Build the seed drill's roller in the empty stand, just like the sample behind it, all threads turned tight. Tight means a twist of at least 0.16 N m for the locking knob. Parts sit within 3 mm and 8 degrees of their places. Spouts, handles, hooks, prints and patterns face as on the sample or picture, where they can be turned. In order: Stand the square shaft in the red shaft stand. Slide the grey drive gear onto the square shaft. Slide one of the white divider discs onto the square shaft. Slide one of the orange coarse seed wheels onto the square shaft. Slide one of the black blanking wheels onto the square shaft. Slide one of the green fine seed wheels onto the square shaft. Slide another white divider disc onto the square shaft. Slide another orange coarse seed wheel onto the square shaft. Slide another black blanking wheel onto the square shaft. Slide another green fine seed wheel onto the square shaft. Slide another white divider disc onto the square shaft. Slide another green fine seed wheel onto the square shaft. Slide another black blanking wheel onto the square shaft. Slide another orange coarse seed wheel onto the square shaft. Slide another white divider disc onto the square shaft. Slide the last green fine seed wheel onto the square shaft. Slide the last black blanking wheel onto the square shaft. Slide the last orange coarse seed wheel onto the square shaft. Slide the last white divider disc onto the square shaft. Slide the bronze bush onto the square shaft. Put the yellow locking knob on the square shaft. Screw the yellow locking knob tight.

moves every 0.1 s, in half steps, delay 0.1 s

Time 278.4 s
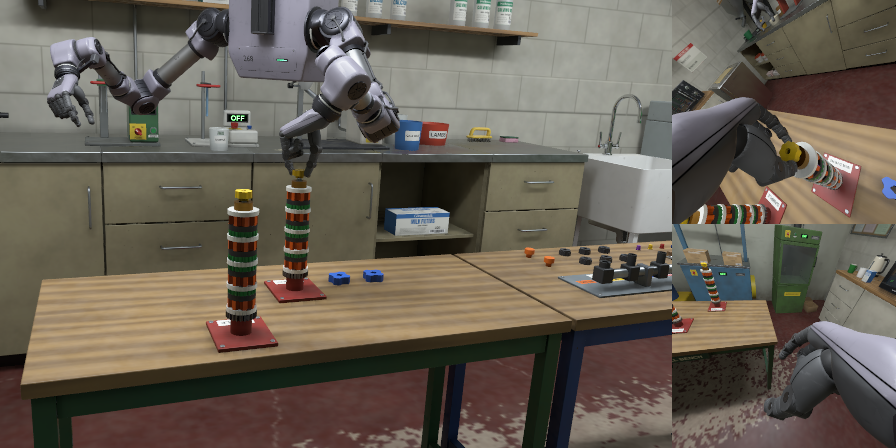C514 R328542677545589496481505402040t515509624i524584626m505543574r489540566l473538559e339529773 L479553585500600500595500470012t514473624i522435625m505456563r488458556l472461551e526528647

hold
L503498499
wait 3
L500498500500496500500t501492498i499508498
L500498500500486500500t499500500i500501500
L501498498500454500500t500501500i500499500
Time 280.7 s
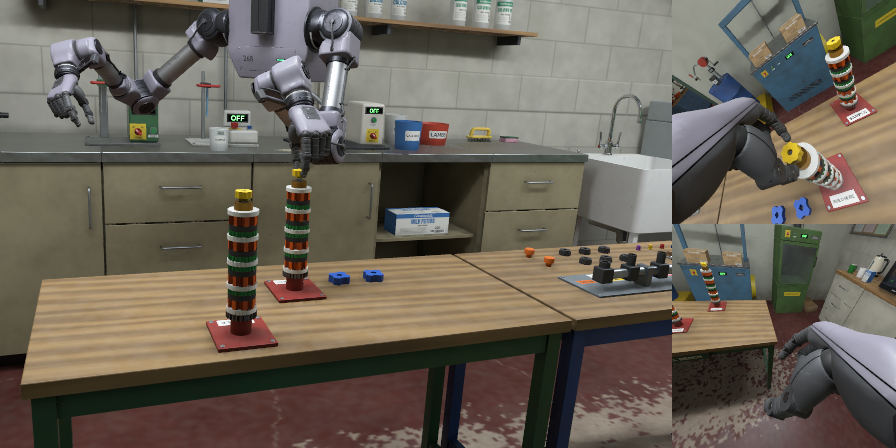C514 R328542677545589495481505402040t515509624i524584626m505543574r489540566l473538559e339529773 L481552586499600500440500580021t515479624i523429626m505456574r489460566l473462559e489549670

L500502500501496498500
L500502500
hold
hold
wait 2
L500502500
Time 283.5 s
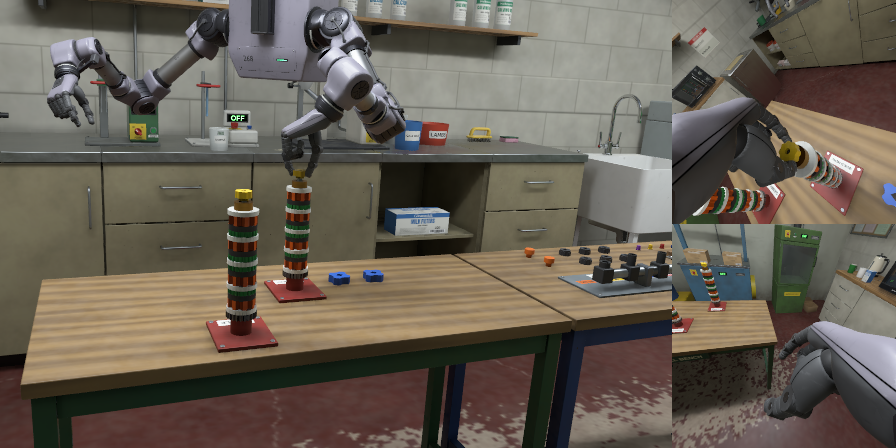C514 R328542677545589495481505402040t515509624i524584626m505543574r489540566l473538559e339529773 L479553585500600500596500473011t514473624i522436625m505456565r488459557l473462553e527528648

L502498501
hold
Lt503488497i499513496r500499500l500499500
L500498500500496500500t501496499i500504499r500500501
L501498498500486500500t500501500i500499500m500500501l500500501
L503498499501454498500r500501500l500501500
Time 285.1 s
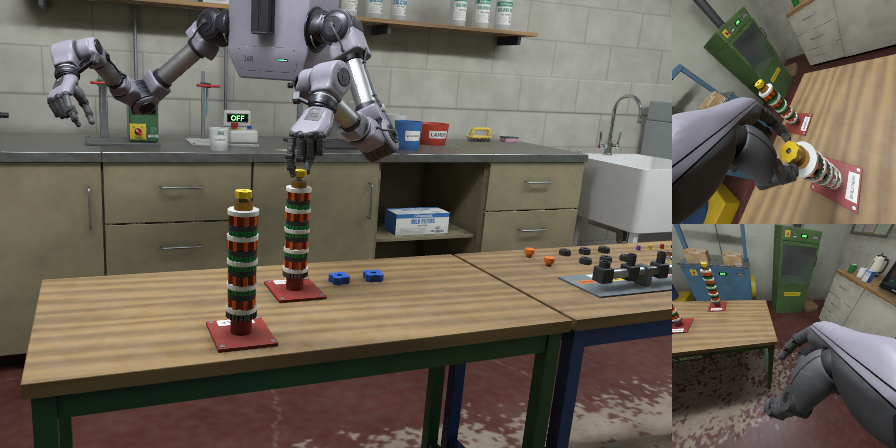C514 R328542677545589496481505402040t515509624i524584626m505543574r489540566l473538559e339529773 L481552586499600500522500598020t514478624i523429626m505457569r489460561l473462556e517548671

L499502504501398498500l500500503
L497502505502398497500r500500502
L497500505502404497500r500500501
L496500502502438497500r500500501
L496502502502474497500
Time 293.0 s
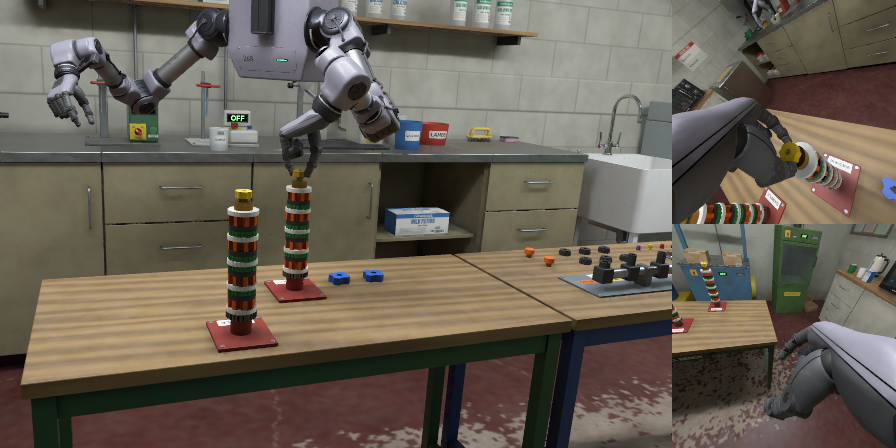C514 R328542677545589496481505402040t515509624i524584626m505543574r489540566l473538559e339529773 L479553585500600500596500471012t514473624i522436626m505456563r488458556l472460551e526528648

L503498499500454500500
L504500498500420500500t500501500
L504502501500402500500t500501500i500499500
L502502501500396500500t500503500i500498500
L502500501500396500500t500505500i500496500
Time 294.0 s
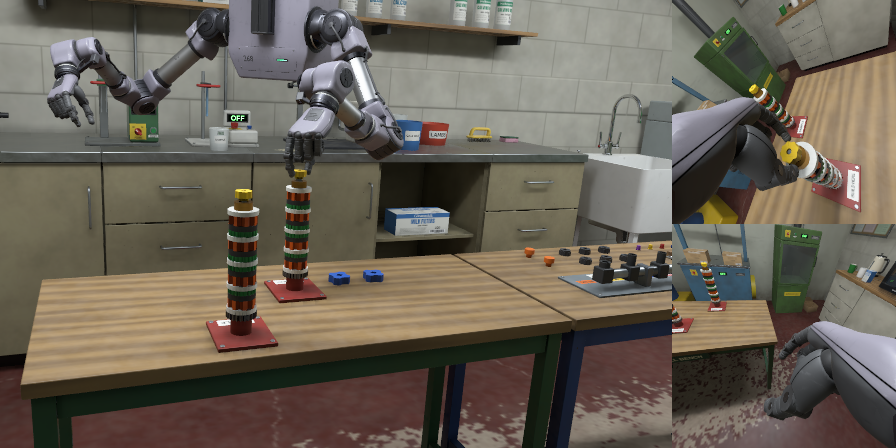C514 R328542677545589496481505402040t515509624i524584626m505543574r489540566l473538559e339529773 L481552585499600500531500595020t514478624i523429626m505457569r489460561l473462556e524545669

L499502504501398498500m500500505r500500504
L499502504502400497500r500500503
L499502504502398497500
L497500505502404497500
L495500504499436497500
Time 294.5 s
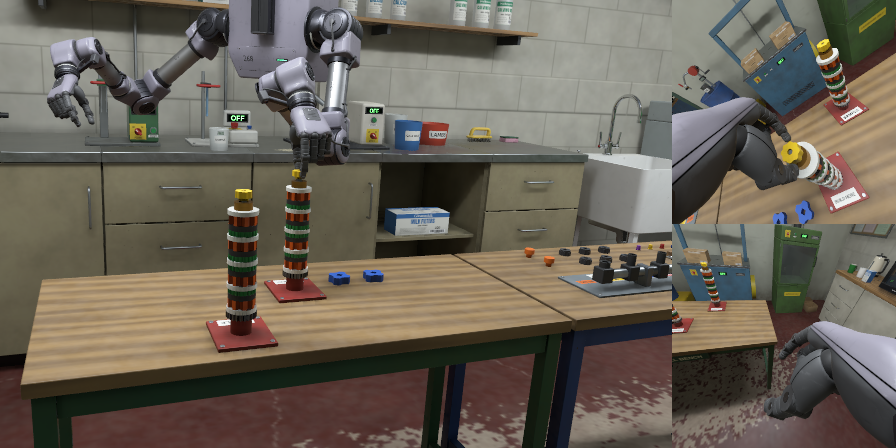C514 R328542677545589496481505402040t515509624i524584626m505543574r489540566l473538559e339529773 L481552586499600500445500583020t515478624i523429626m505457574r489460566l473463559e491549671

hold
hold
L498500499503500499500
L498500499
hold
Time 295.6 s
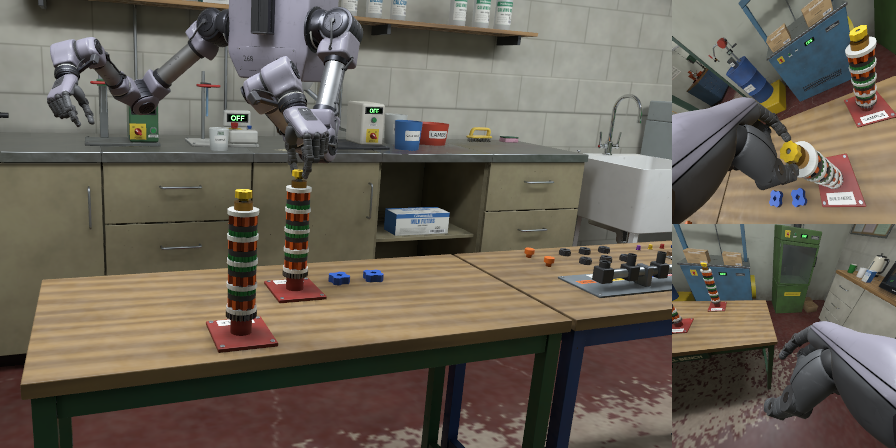C514 R328542677545589496481505402040t515509624i524584626m505543574r489540566l473538559e339529773 L481553587500600500436500577020t515478624i523429626m505457574r489460566l473463559e488549670

hold
L501498498500504500500t501499501i500502500
L501498498500508500500t500496501i499506500
L501500498500510500500t500496500
L500500500500510500500t500494500i499506500
L500500500500510500500t500494500i499506500
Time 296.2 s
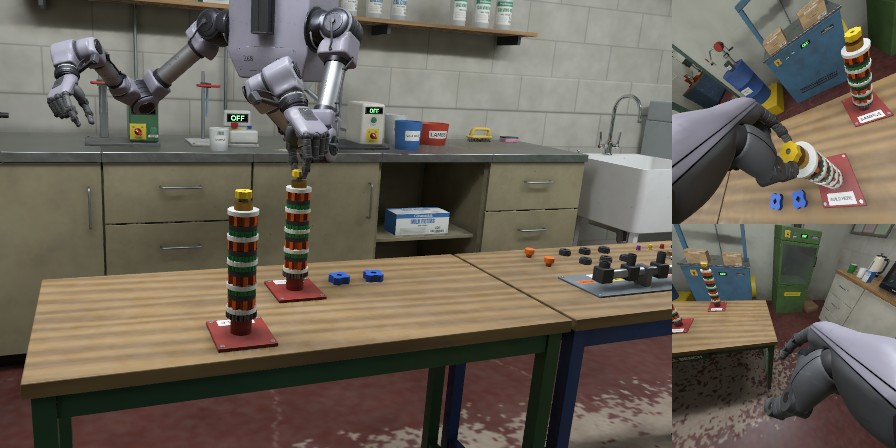C514 R328542677545589496481505402040t515509624i524584626m505543574r489540566l473538559e339529773 L481553586500600500440500580014t515475625i522434626m505457574r489460566l473463559e489549671

L500500500500516500500t501494499i500506498
L501500498500552500500t502484495i499516494m500500498r500500498l500499498
L501502498500592500500t503474490i498525488m500500497r500500497l500500497
L502500497500614500500t503472490i498527488m500500497
L501498496500620500500t503472490i498528488m500500497r500500497l500500498
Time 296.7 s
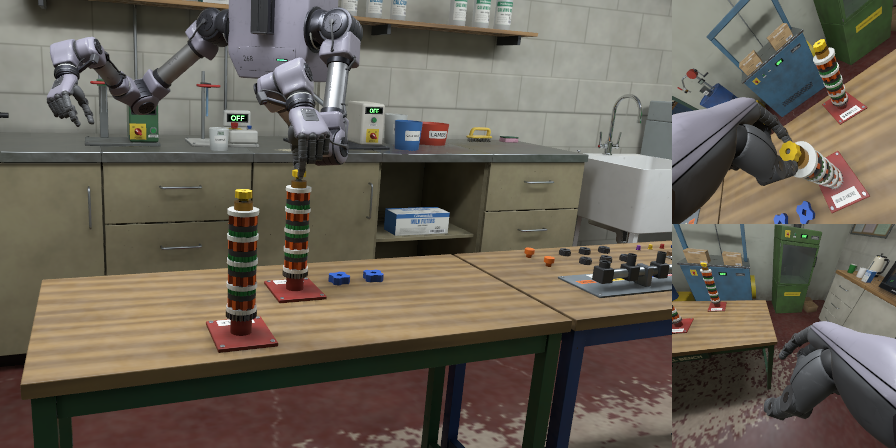C514 R328542677545589496481505402040t515509624i524584626m505543574r489540566l473538559e339529773 L481553586500600500471500596011t515472624i522436625m505457572r489460564l473462557e499550672

L499498497501622503500m500500497r500500497l500500498
L498498499501620503500t505472490i498527488m500500497l500500498
L498498499502622501500m500500497r500500497l500500498
L497500498501620503500
L497498498502618504500t507472490m500500497r500499497l500499498
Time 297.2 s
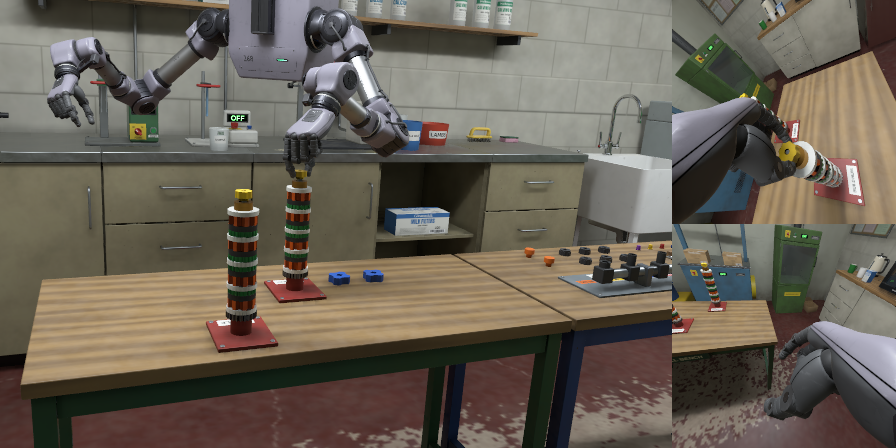C514 R328542677545589495481505402040t515509624i524584626m505543574r489540566l473538559e339529773 L480553585502600500577499564010t512472624i522437625m505457567r489460560l473462554e539534662

L498498499502614504500
L497498501501592503500
L497498501501570503500m500499498r500499499l500499499
L499498502500556500500
L498498499500550500500
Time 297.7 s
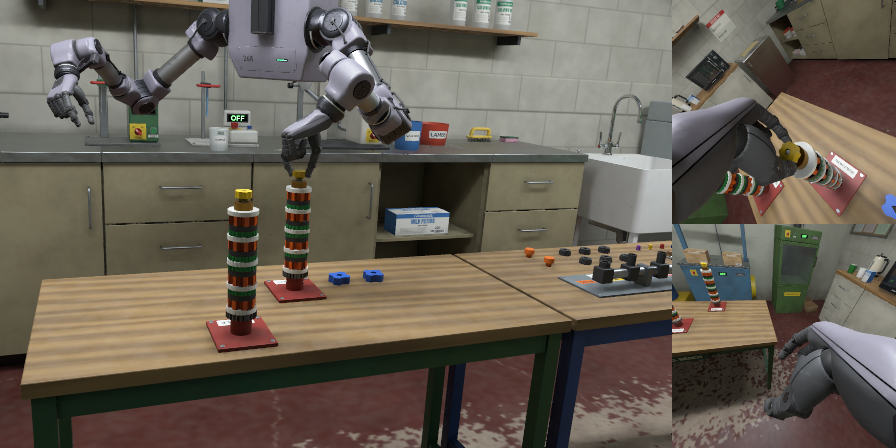C514 R328542677545589496481505402040t515509624i524584626m505543574r489540566l473538559e339529773 L480553585500600500599500489010t513472624i522437625m505456564r488458557l473461552e530529650

L498498499501532498500m500499499r500499499l500499499
hold
hold
hold
hold
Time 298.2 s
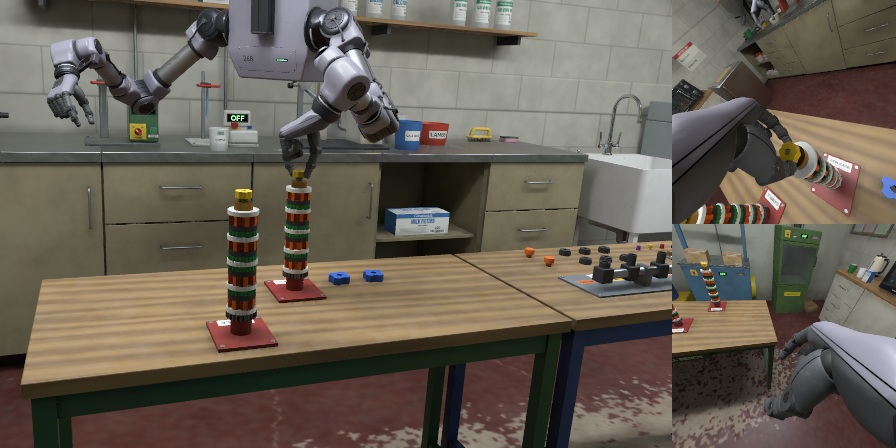C514 R328542677545589496481505402040t515509624i524584626m505543574r489540566l473538559e339529773 L479553585500600500595500470011t513472624i522437625m505455563r488457556l472460551e525528648

hold
L501496498
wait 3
L500496500500496500500t504485496i499514495
L500496500500486500500t499500500i500501500
L503498499500454500500t500501500i500499500
L504500498500422500500
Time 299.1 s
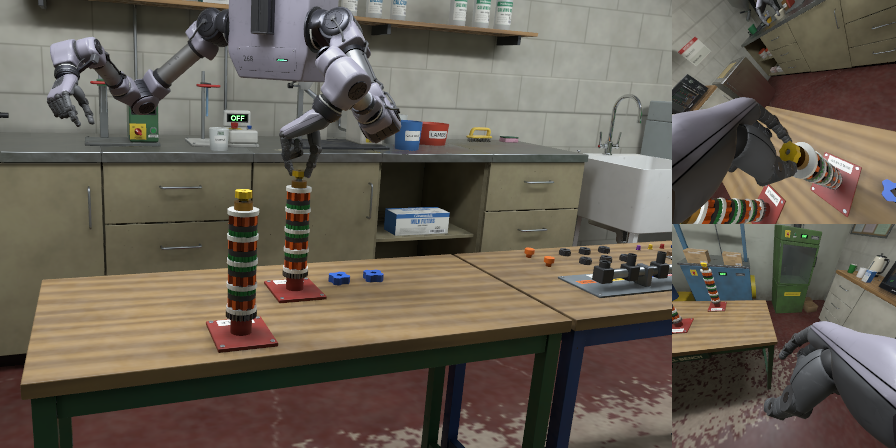C514 R328542677545589495481505402040t515509624i524584626m505543574r489540566l473538559e339529773 L479553585500600500597500478013t513474625i522435626m505455563r488457556l472460551e526528648

L504500501500404500500t501500500i500500499
L503500499499398502500t501501500i500500499
L502500501497396501500t501505500i500496500m500500501
L502500501497398501500t502506499i501494500m500501505r500502505l500501504
L501500503500398500500t502504500m500502507r500501505
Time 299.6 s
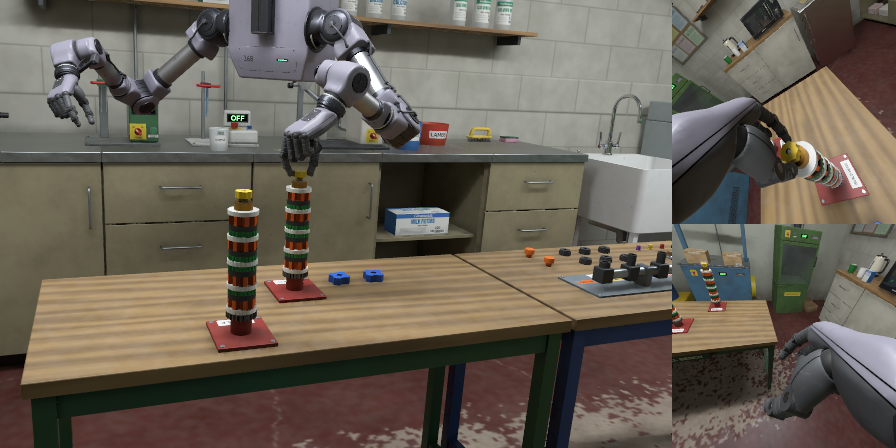C514 R328542677545589496481505402040t515509624i524584626m505543574r489540566l473538559e339529773 L481553585500600500575500566020t514478624i522430625m505455564r488458557l472460551e539535664

L501500503500398500500t501501500i500498500m500502508r500501505l500501505
L502502504500396500500t500499500m500500506r500501505l500501504
L502502504501396498500i500501500m500499504r500501505l500501504
L501502503501396498500t500499500r500501504l500501503
L498502503502396497500
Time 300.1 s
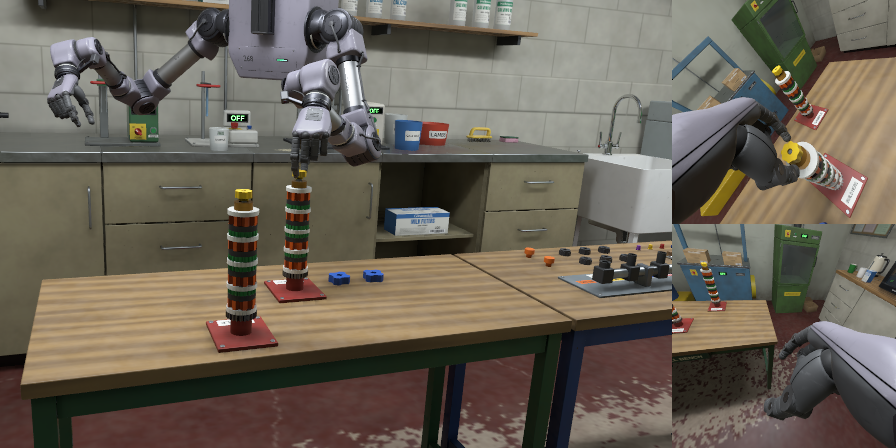C514 R328542677545589496481505402040t515509624i524584626m505543574r489540566l473538559e339529773 L481552585499600500496500600021t515479624i523429625m505456573r489460565l473462558e510549671

L498502506502396497500m500500501
L497502505502404497500
L495502504502438497500
L496500502502476497500
hold
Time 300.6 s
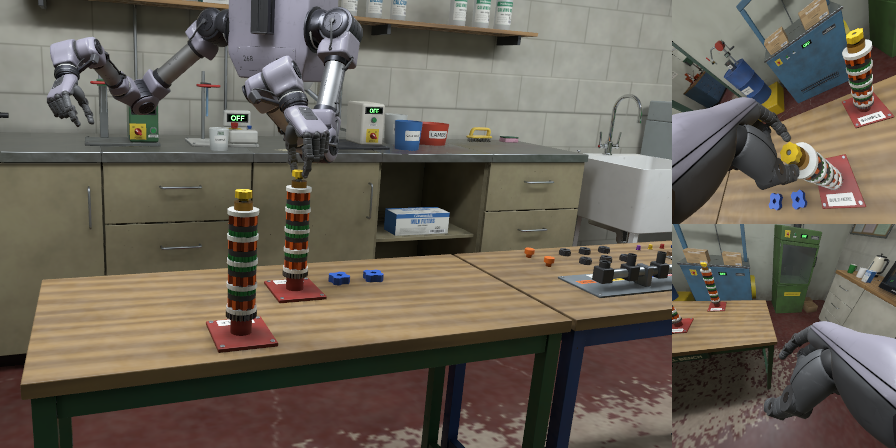C514 R328542677545589496481505402040t515509624i524584626m505543574r489540566l473538559e339529773 L481552586500600500436500577021t515478624i523429625m505456574r489460566l473462559e488548670

L500502500
L500502500500500500500
hold
L500500500500502500500t501497500i500503500
L500502500500506500500t500495500i499504500
L500502500500508500500i499504500
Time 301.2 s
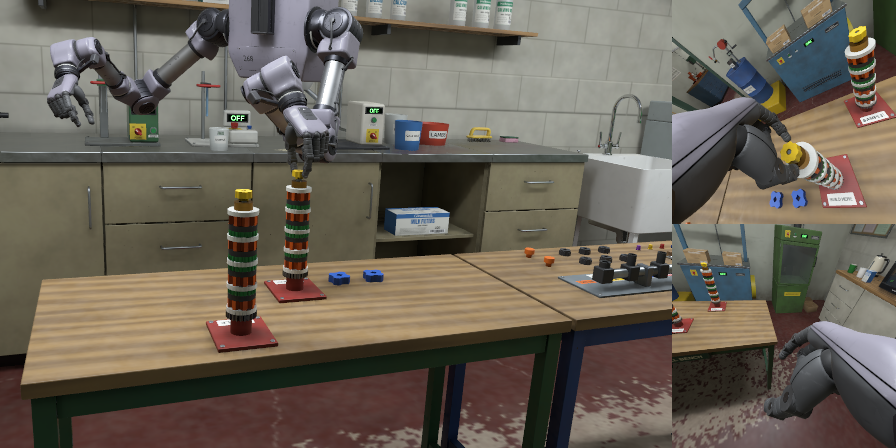C514 R328542677545589495481505402040t515509624i524584626m505543574r489540566l473538559e339529773 L481553586500600500437500578019t515477624i523430625m505456574r489460566l473462559e488548670

L500502500502510501500t500496500i500504500
L500500500500510500500t500496500i500504500
L500500500500510500500t500501500i499505500
L500500500500520500500t501495499i500505499
L501500498500538500500t502484496i499515495m500500497r500500498l500500498
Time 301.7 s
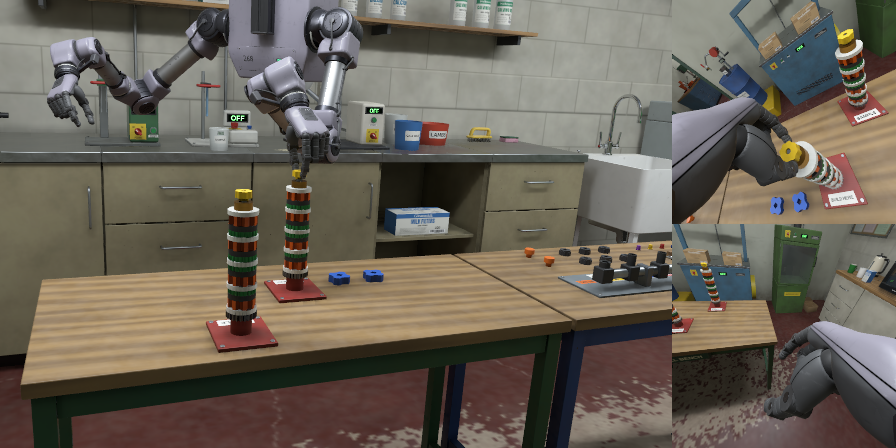C514 R328542677545589495481505402040t515509624i524584626m505543574r489540566l473538559e339529773 L481553586500600500446500584014t515475625i522435626m505456574r489460566l473462559e490549671

L501500498500552500500t502473491i498523490r500500497
L501500498500558500500t503471490i498525489m500500497l500500497
L501500498500560500500t503471489i498526488m500500497r500500497
L501498498500560500500i498526489m500500497r500500497l500500498
L501498498502558501500t506472490m500500497l500500498
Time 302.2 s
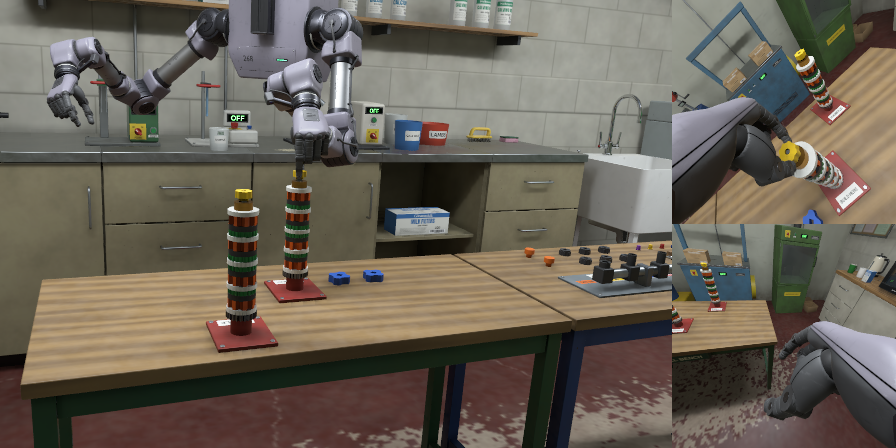C514 R328542677545589496481505402040t515509624i524584626m505543574r489540566l473538559e339529773 L481553586501600500493500600010t512471624i522436625m505456569r489460561l473462556e506550672

L499498497501556503500m500500497r500500497l500500498
L499498497499558502500
L500498500499558502500m500500497r500499497l500499498
L501498498502558501500
L499498497502558501500m500500497r500499498l500499498
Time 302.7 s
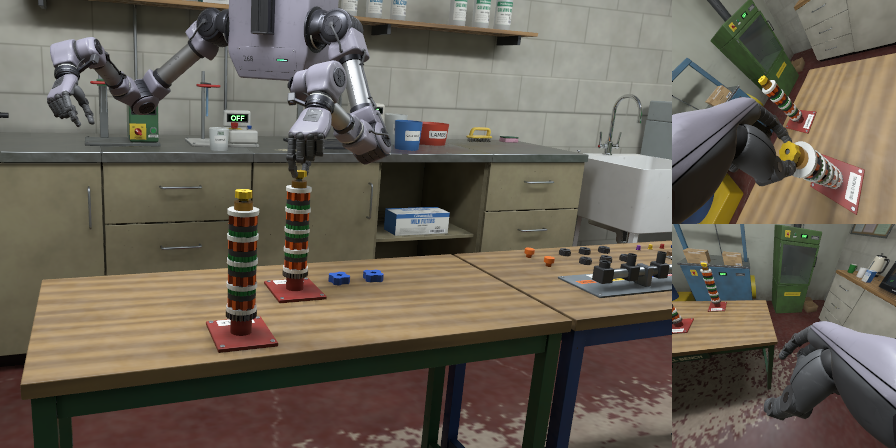C514 R328542677545589495481505402040t515509624i524584626m505543574r489540566l473538559e339529773 L481553586501600500542500591010t513471624i522436625m505456565r488459557l473462553e528544669

L499498497502558501500
L499500497499558502500
L499498497499558502500t506472489i498527488m500499499r500498499l500499499
L498498499502558501500
L498500499502558501500
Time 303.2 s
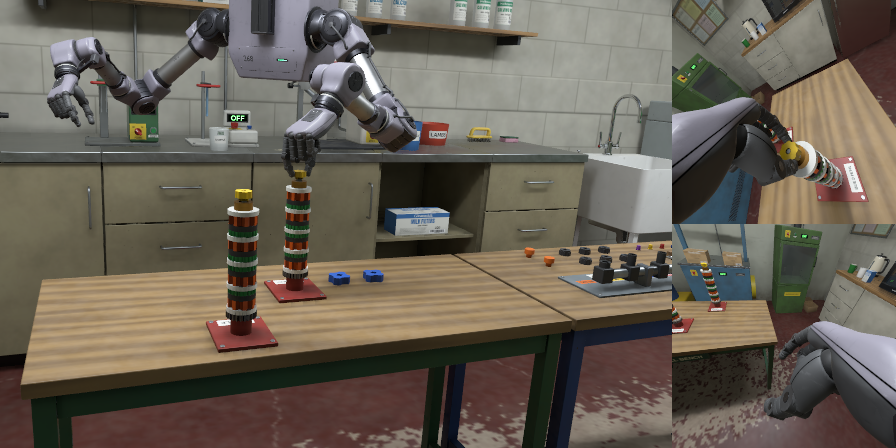C514 R328542677545589495481505402040t515509624i524584626m505543574r489540566l473538559e339529773 L480553585501600500581499559011t517472624i522436625m505455563r488457556l472460551e540534663

L497500501501558503500
L499498502501550503500t500471489l500499500
L499498502500538500500
L500500500500500500500
hold
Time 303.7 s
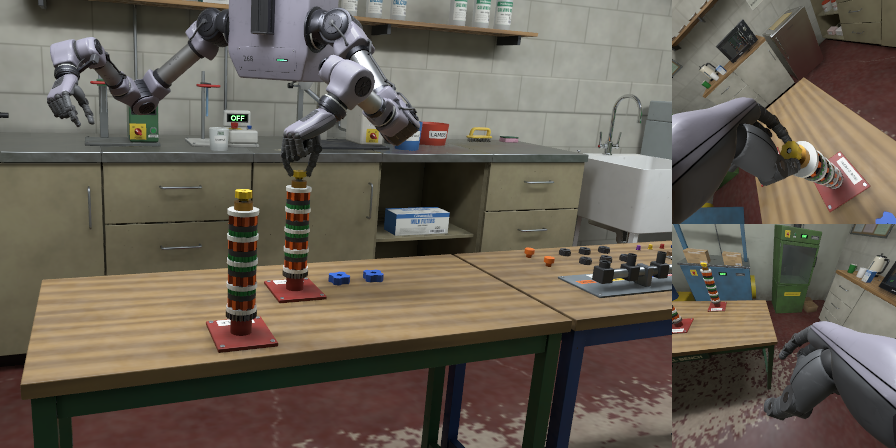C514 R328542677545589495481505402040t515509624i524584626m505543574r489540566l473538559e339529773 L480553585500600500595500531012t519472624i522436625m505455563r488457556l472459551e539530658

L501500503t498471489i498527488
hold
hold
L499500502500500500500t499473490i498526489
L500500500500492500500t499487496i499513496
L500500500500484500500t501500500i500500501
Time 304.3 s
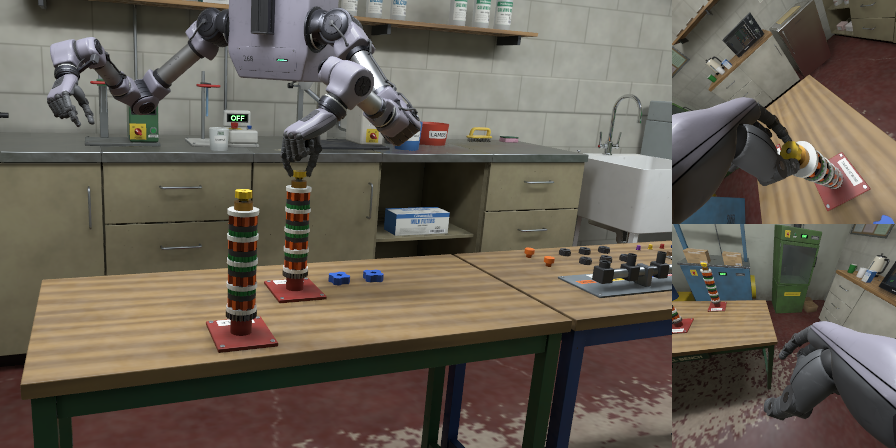C514 R328542677545589495481505402040t515509624i524584626m505543574r489540566l473538559e339529773 L480553585500600500594500535012t518472624i522435626m505455563r488457556l472459551e540531659

Lt500501500i500499500
L499498502500496500500
L500492500t500500499i500499499
L502482501t500501500
L507462497t500505500i500495500m500500501r500501501l500500501
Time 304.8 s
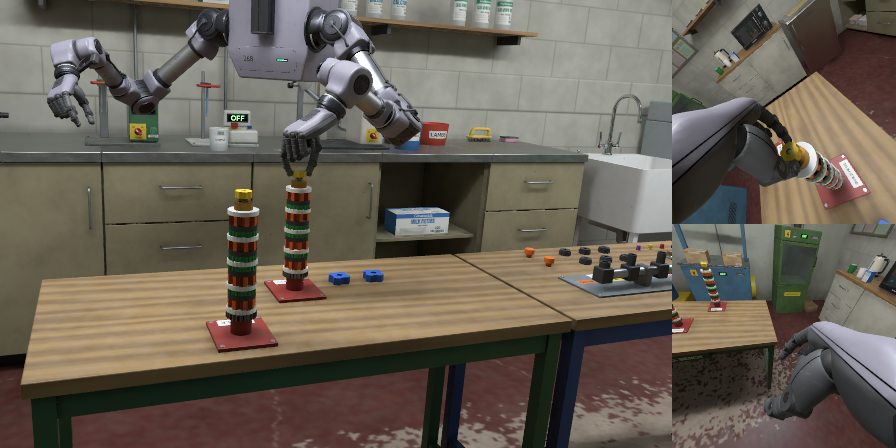C514 R328542677545589496481505402040t515509624i524584626m505543574r489540566l473538559e339529773 L480552585500600500591500542016t518475624i522433626m505455563r488457556l472459551e541530659

L513448495500502500500t499508500i501492500m500501505r500502505l500501504
L527448489500512500500t498510500i501489500m500501506r500503506l501503505
L539458485500524500500t498510500i501489500m500500506r500502507l501502506
L556466478500532500500t499509500i501491500m500500506r500501506
L567470475502534501500t499506500m500500505l500500503
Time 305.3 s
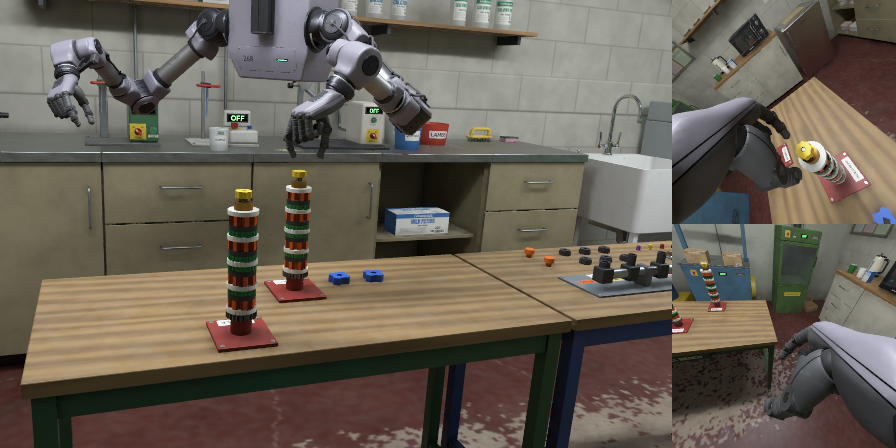C514 R328542677545589495481505402040t515509624i524584626m505543574r489540566l473538559e339529773 L486541583500600500595500532033t516486624i523420626m505456569r489460563l473462557e548519654

L571476473502532501500m500501504
L564486476500526500500
L544496484500518500500m500500501
L530498491500510500500
L513500495
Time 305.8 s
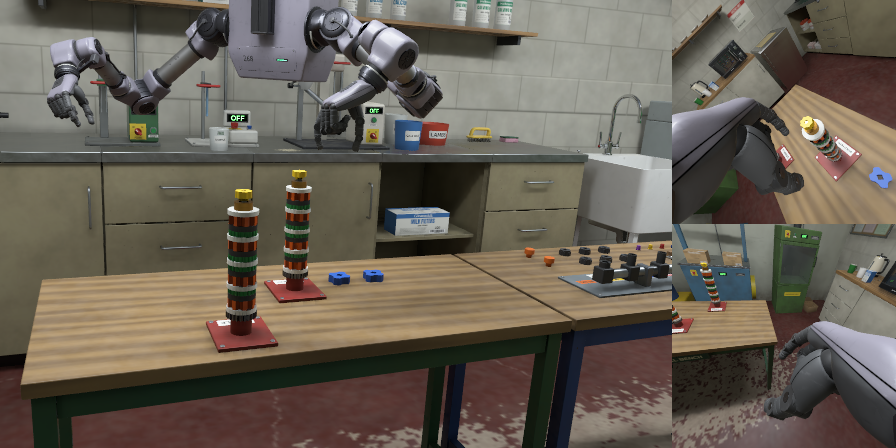C514 R328542677545589495481505402040t515509624i524584626m505543574r489540566l473538559e339529773 L501537577499600500600501509039t515491624i524417626m505457574r489460566l473462559e551511650

hold
hold
L499500502
hold
hold
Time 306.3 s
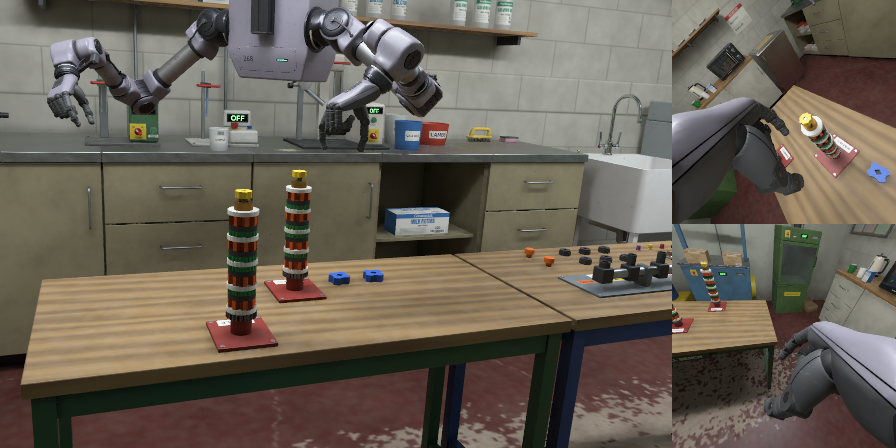C514 R328542677545589496481505402040t515509624i524584626m505543574r489540566l473538559e339529773 L502537577499600500600501509039t515491624i524417626m505456574r489460566l473462559e551511650

hold
hold
hold
hold
hold
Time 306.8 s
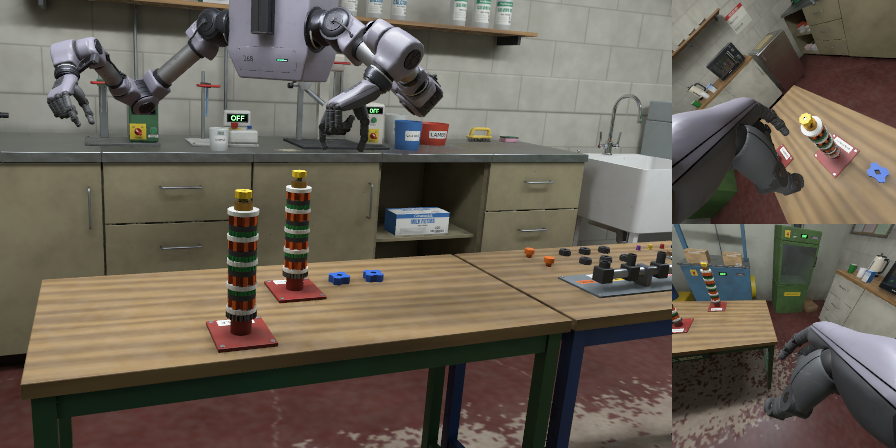C514 R328542677545589495481505402040t515509624i524584626m505543574r489540566l473538559e339529773 L502537577499600500600501509039t515491624i524417626m505456574r489460566l473462559e551511650

hold
hold
hold
hold
hold
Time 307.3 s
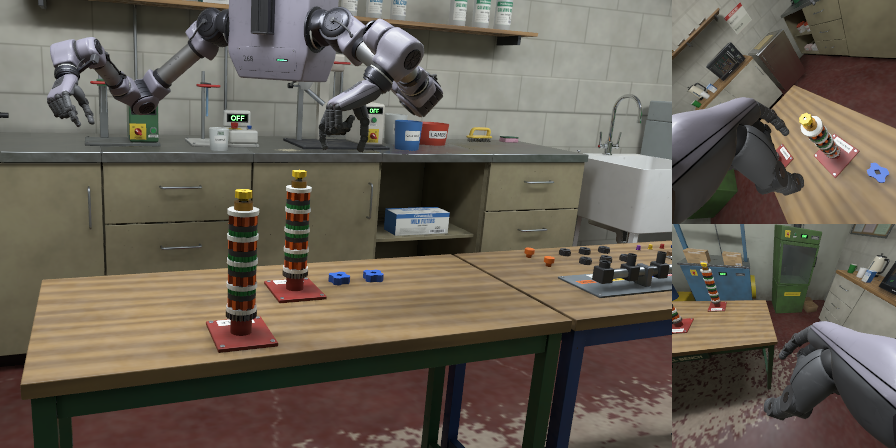C514 R328542677545589496481505402040t515509624i524584626m505543574r489540566l473538559e339529773 L502537577499600500600501509039t515491624i524417626m505456574r489460566l473462559e551511650

done
